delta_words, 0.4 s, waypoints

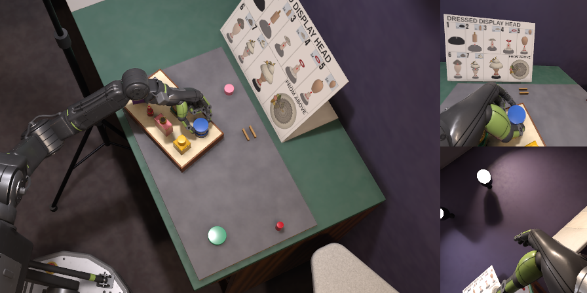R -113 1075 -39, 31 3 95, 92 -28 -28, 96, tips 15 -12 123, 21 106 124, 4 106 125, -13 107 122, -28 104 102. L -6 1392 611, 40 76 -51, -78 -1 -62, 25, tips 15 -17 124, 15 -70 125, 7 -45 63, -10 -43 56, -22 -42 51. Base. Camera 1486, 3 93 36, 100 -3 0

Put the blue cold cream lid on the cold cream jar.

R right 0 tipaway 0 L right 1 down 11 tipnear 1 close 15t500492499i501507498m500500500r500500500l501500500 B500500500
